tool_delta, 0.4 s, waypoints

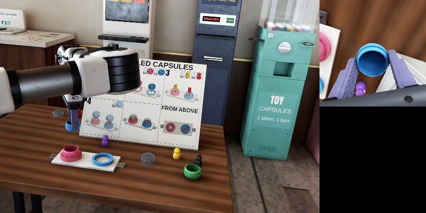R -260 425 947, 0 100 0, -42 0 91, 46. Base. Camera 497, 2 35 94, 100 -6 0

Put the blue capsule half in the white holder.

R462389500501500500497 B500500500
